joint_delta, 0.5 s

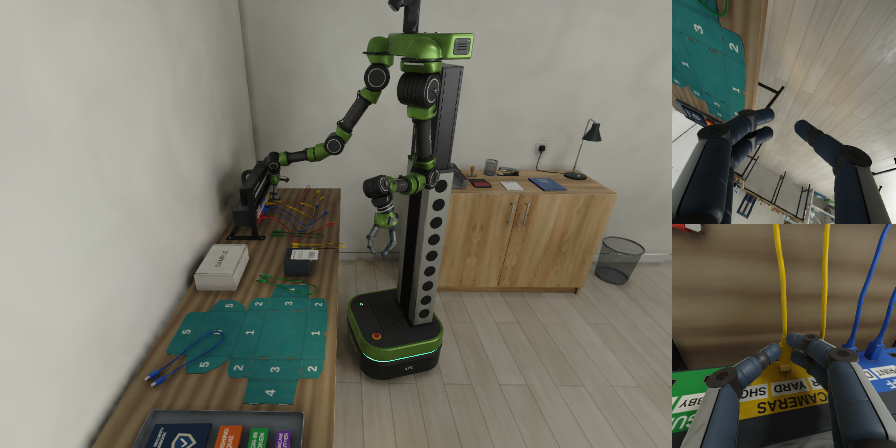R joints 21 26 53 -30 -69 -91, 594 -446 864, 14 16 -98, 15 97 18, 7, tips 0 -11 145, 12 11 147, -12 14 148. L joints 33 -23 128 -28 -111 -35, 281 427 991, 33 34 -88, -94 6 -33, 22, tips 0 20 146, 12 -19 147, -12 -19 147. Torso joints 776. Base. Camera 706 1508 1706, -21 -86 -46, -97 24 -1

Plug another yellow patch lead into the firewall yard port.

R499517473498513509493t500510496i500492496m500489496 L498501499500499501499t500500500i500500500m500500500 B500500500
